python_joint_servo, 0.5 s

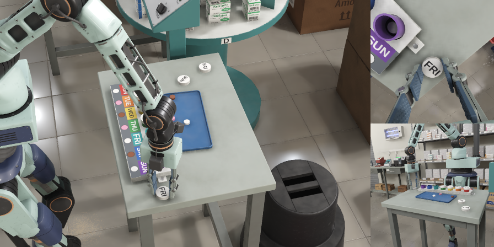R joints 36 41 1 110 -3 29 -93, 403 -268 25, -1 0 -100, 86 -50 -1, 39. Torso joints 421. Camera 226 -1313 1329, 16 69 -71, 97 -24 -1
arm.servo_j([0.631, 0.719, 0.018, 1.919, -0.046, 0.513, -1.621])
arm.gripper.move(0.039)
torso.move(0.421)

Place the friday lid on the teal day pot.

arm.servo_j([0.578, 0.664, -0.009, 1.940, -0.059, 0.543, -1.570])
arm.gripper.move(0.031)
